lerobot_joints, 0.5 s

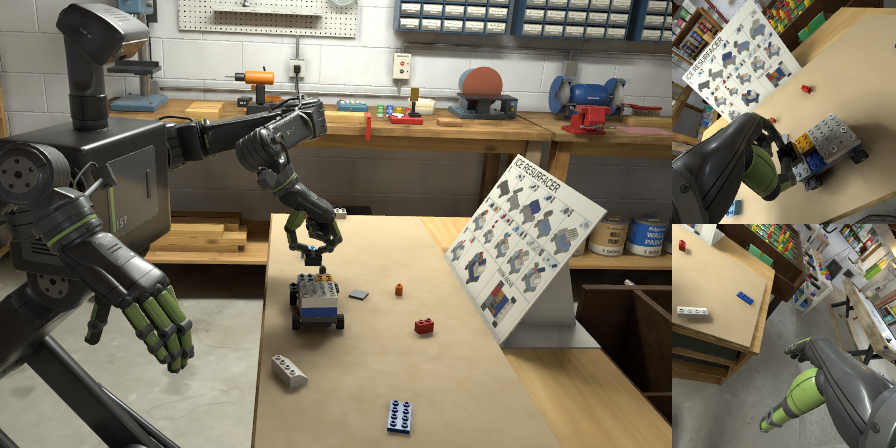R joints 95 100 -68 123 -91 79 -156, 355 -422 187, 0 0 -100, 100 0 0, 96, tips 15 -12 123, 21 106 124, 4 106 125, -13 107 122, -28 104 102. L joints 103 26 -92 120 67 -101 109, 431 63 122, 0 1 -100, -95 -31 0, 8, tips 18 -31 107, 18 -62 109, 6 -45 63, -10 -43 56, -22 -42 50. Torso joints 323. Base. Camera 710 -975 563, -21 92 -33, 97 24 5
{"right_j1.pos": 94.9, "right_j2.pos": 100.2, "right_j3.pos": -67.6, "right_j4.pos": 123.4, "right_j5.pos": -90.6, "right_j6.pos": 79.3, "right_j7.pos": -155.7, "right_grip.pos": 100, "right_thumb_x.pos": 15.0, "right_thumb_y.pos": -12.0, "right_thumb_z.pos": 123.1, "right_index_x.pos": 21.1, "right_index_y.pos": 105.7, "right_index_z.pos": 124.2, "right_middle_x.pos": 4.0, "right_middle_y.pos": 106.3, "right_middle_z.pos": 125.3, "right_ring_x.pos": -12.5, "right_ring_y.pos": 106.7, "right_ring_z.pos": 121.6, "right_little_x.pos": -28.1, "right_little_y.pos": 104.4, "right_little_z.pos": 102.2, "left_j1.pos": 103.2, "left_j2.pos": 25.9, "left_j3.pos": -92.0, "left_j4.pos": 120.2, "left_j5.pos": 67.5, "left_j6.pos": -100.8, "left_j7.pos": 108.9, "left_grip.pos": 8, "left_thumb_x.pos": 18.0, "left_thumb_y.pos": -30.8, "left_thumb_z.pos": 106.5, "left_index_x.pos": 18.0, "left_index_y.pos": -62.1, "left_index_z.pos": 108.6, "left_middle_x.pos": 6.3, "left_middle_y.pos": -44.9, "left_middle_z.pos": 63.0, "left_ring_x.pos": -10.1, "left_ring_y.pos": -43.0, "left_ring_z.pos": 55.8, "left_little_x.pos": -21.8, "left_little_y.pos": -41.6, "left_little_z.pos": 50.5, "t1.pos": 322.7, "forward.pos": 0.0, "left.pos": 0.0, "turn_left.pos": 0.0}

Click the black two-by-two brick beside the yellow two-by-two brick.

{"right_j1.pos": 94.8, "right_j2.pos": 100.2, "right_j3.pos": -67.7, "right_j4.pos": 123.5, "right_j5.pos": -90.7, "right_j6.pos": 79.2, "right_j7.pos": -155.6, "right_grip.pos": 100, "right_thumb_x.pos": 14.9, "right_thumb_y.pos": -12.0, "right_thumb_z.pos": 123.1, "right_index_x.pos": 21.1, "right_index_y.pos": 105.6, "right_index_z.pos": 124.3, "right_middle_x.pos": 3.9, "right_middle_y.pos": 106.3, "right_middle_z.pos": 125.3, "right_ring_x.pos": -12.6, "right_ring_y.pos": 106.7, "right_ring_z.pos": 121.6, "right_little_x.pos": -28.2, "right_little_y.pos": 104.3, "right_little_z.pos": 102.2, "left_j1.pos": 104.2, "left_j2.pos": 21.0, "left_j3.pos": -95.3, "left_j4.pos": 118.5, "left_j5.pos": 67.9, "left_j6.pos": -99.3, "left_j7.pos": 113.7, "left_grip.pos": 0, "left_thumb_x.pos": 18.0, "left_thumb_y.pos": -32.7, "left_thumb_z.pos": 105.5, "left_index_x.pos": 19.0, "left_index_y.pos": -57.1, "left_index_z.pos": 105.6, "left_middle_x.pos": 6.3, "left_middle_y.pos": -45.0, "left_middle_z.pos": 63.0, "left_ring_x.pos": -10.1, "left_ring_y.pos": -43.0, "left_ring_z.pos": 56.8, "left_little_x.pos": -21.0, "left_little_y.pos": -40.8, "left_little_z.pos": 51.1, "t1.pos": 323.8, "forward.pos": 0.0, "left.pos": 0.0, "turn_left.pos": 0.0}
